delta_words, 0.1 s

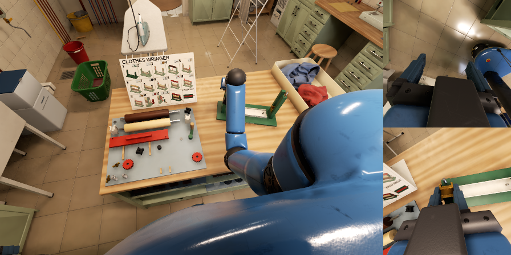R 196 597 642, 10 79 60, 99 0 -15, 29. L -730 777 -84, 0 100 0, 91 0 42, 94. Base. Head -25 57. Camera 1619, 0 84 55, 100 0 0

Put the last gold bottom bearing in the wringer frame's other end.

R down 12 tipaway 0 close 1 L right 0 B500500500
